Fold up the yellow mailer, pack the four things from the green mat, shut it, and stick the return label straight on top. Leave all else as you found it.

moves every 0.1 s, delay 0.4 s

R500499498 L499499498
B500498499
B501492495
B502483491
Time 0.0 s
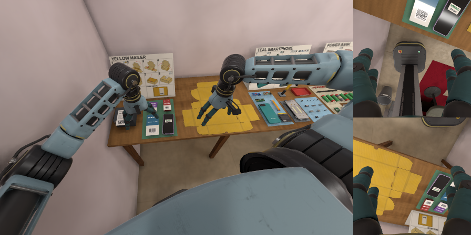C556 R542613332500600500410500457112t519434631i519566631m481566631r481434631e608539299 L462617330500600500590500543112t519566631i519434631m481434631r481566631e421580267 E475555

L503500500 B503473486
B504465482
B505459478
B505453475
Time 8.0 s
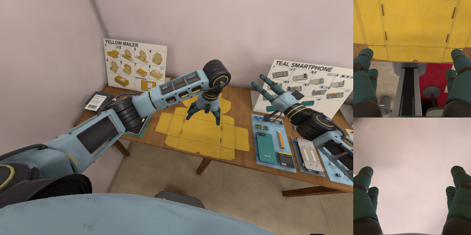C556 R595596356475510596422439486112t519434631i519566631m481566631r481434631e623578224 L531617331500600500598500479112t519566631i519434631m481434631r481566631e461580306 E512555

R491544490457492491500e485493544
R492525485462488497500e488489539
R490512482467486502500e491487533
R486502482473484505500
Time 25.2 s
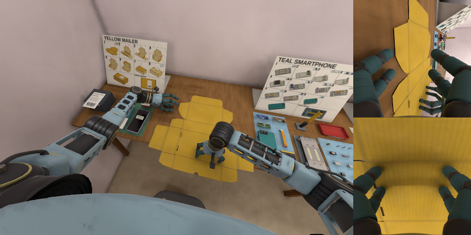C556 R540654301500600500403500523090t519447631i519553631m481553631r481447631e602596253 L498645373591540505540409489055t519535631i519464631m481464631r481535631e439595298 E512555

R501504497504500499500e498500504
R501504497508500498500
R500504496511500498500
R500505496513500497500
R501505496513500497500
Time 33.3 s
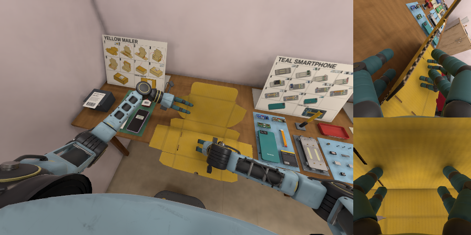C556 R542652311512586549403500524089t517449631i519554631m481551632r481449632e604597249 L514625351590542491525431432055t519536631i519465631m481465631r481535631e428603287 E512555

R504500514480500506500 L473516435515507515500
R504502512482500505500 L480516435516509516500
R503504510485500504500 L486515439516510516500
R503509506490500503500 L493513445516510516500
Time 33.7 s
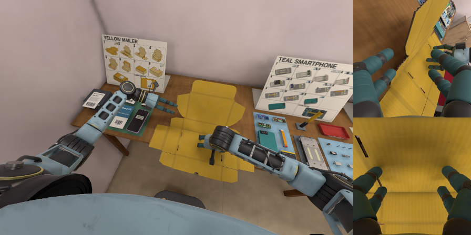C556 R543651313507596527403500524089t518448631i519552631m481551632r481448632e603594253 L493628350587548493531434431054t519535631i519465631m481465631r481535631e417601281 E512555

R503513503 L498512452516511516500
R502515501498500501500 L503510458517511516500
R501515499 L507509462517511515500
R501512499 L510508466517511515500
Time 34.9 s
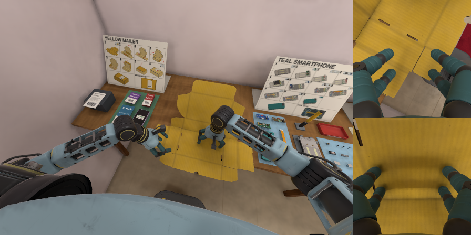C556 R545654320500600500403500524091t518446631i519553631m481553631r481446631e597594262 L488641309551585511522499402054t519535631i519465631m481465631r481536631e396594263 E512555

L516507475517511515500
Rt500502501 L515508475517511516500
Rr500502501 L515509475517510515500
L516514476516509514500
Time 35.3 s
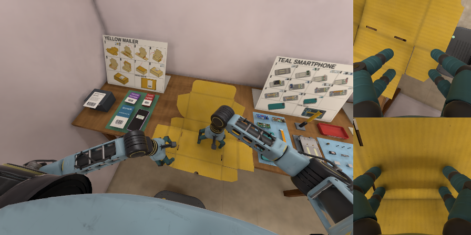C556 R544654320500600500403500524091t519446631i519553631m481553631r481446631e597594262 L492643301538590523509521403054t519535631i519465631m481465631r481536631e401601261 E512555

L518520479514508512500
Rm500500501r500502501 L518525490510506509500
Rt500502501 L516526501
L512519512
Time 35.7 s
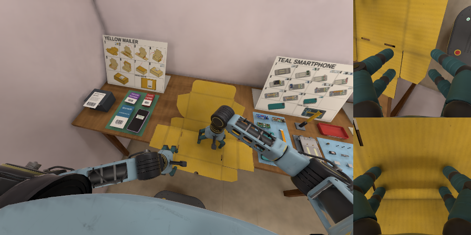C556 R544654320500600500403500524091t519447631i519553631m481553631r481446630e597594262 L496646293526589537492540409054t519535631i519465631m481465631r481536631e409607259 E512555

L509510517
Rt500502501 L505504514
L503501508
Rr500503501
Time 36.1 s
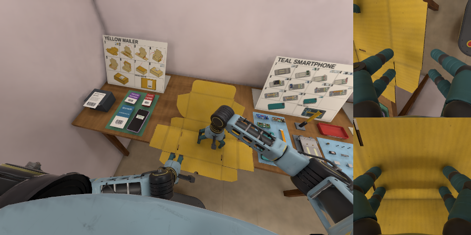C556 R544654320500600500403500524091t519447631i519553631m481553631r481447631e597594263 L501653289519586547480550416054t519535631i519465631m481465631r481536631e417612257 E512555

Rt500503501
hold
Ri500499501
Lt500501500
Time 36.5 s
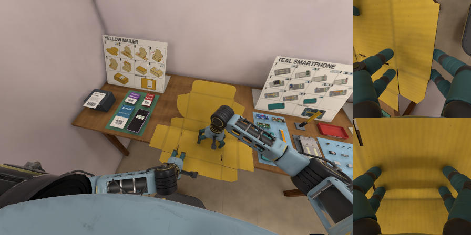C556 R544654320500600500403500524091t519446631i519553631m481553631r481446631e597594262 L503655293519586547480550416054t519535631i519465631m481465631r481536631e419613259 E512555

hold
L502502502
hold
Lt500499500
hold
Rr500503501
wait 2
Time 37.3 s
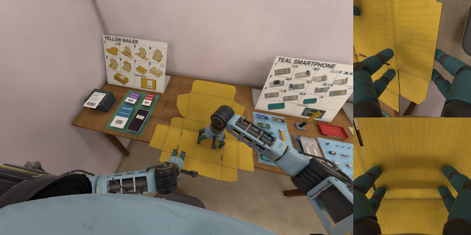C556 R544654320500600500403500524091t519447631i519553631m481553631r481447631e597594262 L504655294519586547480550416056t519536631i519465631m481465631r481536631e419613259 E512555

Ri500499500 L502492503498501500500e498498510
L504484507495501501500e501498514
Rt500503501m500499500 L505477512493501501500
L506475516491501501500t500498500
L507475520491501500500t500496500i500504500m500504500r500495500
Rt500504501 L508477523490501500500t500491499i500511499m500511499r500487499
Rr500504500 L508481526490501499500t500485498i500519497m500519497r500478497
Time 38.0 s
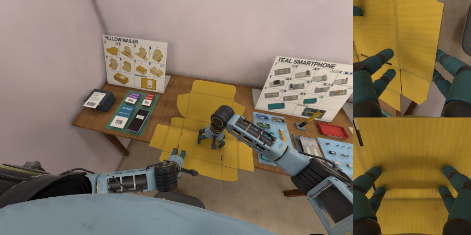C556 R544654320500600500403500524091t519447631i519553631m481553631r481447631e597594263 L504653295519587545479548415056t519537631i519465631m481465631r481537631e419612261 E512555

Ri500498501 L508485528489502497500t500483497i500520495m500520495r500476495
Ri500498501 L508490531488503494500t500492499i500509498m500509498r500487498
L508495532488503492500t500492499i500505499m500505499r500488498
L508500532488503492500t500497501i500498502m500498502r500493500
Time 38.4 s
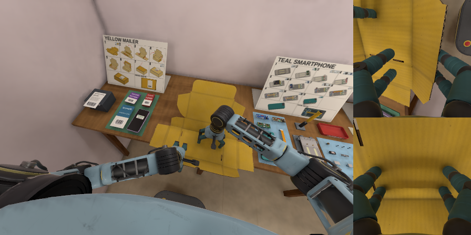C556 R545654320500600500403500524091t519447631i519553631m481553631r481447631e597594263 L505646300519592536477539411054t518538631i519468631m481468631r481537631e423613266 E512555

L508504532488502493500t500499501i500496502m500496502r500494500
Rr500502501 L509509531489502495500t500503501i500495502m500495502r500496500
L508513529491501497500i500495502m500495502r500496500
L508517526494500499500t500511501i500483502m500484502r500507500
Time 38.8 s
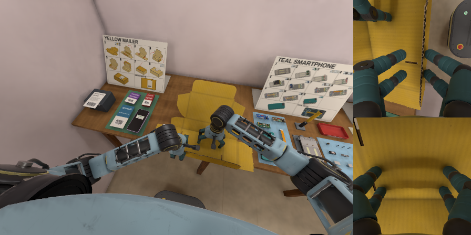C556 R544654320500600500403500524091t519447631i519554631m481554631r481448631e597594262 L507642308524594523476528407026t518525629i519484628m481483628r481527630e426612271 E512555

Ri500497501 L506517521i500485501r500506499
L503510508501500500500r500502499
Rr500501501 L499500493505500499500
L496490479509500499500r500492502
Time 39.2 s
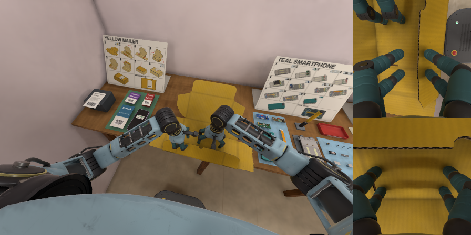C556 R544654320500600500403500524091t519447631i519554631m481553631r481448631e597594262 L510644317530595509476517405030t518526630i519480630m481479630r481531632e429611276 E512555

Rm500498501 L494483470511499501500t500501500r500491502
L493478466512499504500r500493502
L494476465513498506500r500494501
Rr500501500 L494476468511498507500r500494500
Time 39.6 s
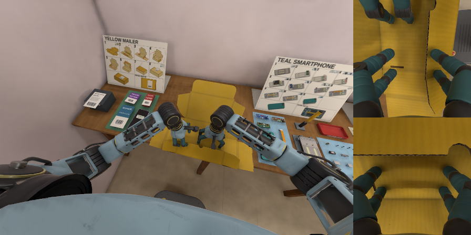C556 R544654320500600500403500524091t519447631i519554631m481553631r481448631e597594263 L510645321529595507476514404053t518535631i519466631m481466631r481543629e432610278 E512555

L496478472509498506500
L497485481
L499492490502499503500r500501500
Lr500503500
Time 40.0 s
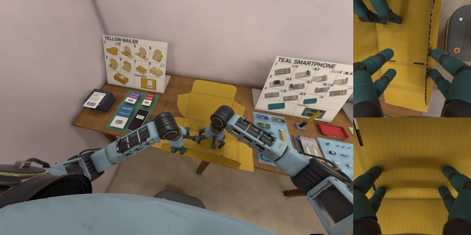C556 R544654320500600501403500524091t519447631i519553631m481553631r481447631e597594262 L508639311527594519477526406055t518536631i519465631m481465631r481536632e427611274 E512555

Ri500497501
hold
Rr500500501
Rt500505500r500500501 Lr500501500
